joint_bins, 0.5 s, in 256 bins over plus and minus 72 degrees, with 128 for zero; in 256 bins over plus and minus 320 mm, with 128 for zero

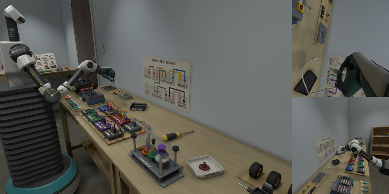R joints 21 25 114 19 -69 -52, 575 -370 208, 57 -54 -62, 71 71 3, 0, tips 18 36 107, 18 56 109, 6 45 62, -10 44 56, -22 42 51. Torso joints 341. Base. Camera -7 -1691 533, 52 80 -31, 84 -55 -3

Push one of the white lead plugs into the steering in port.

91 136 153 91 125 170 0 128 128 128 128 128 128 128 128 128 128 128 128 128 128 128 128 128 128 128
